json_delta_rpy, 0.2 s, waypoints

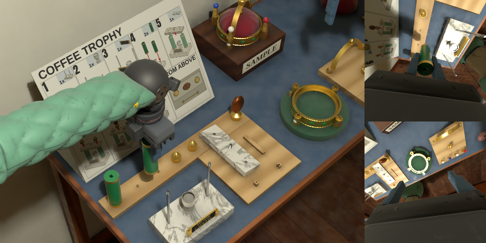R 743 -493 1096, 0 0 -100, 0 -100 0, 110. L 686 37 955, 0 0 -100, -97 -25 0, 30. Camera 17 292 1935, 56 -28 -78, -44 -90 0

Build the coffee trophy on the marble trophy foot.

{"right": {"position": {"x": 0.1, "y": -0.5, "z": -0.2}}, "left": {"position": {"x": -24.1, "y": -30.9, "z": 34.5}, "rotation": {"roll": 0.1, "pitch": 0.0, "yaw": -0.6}, "grip": 0.18}}
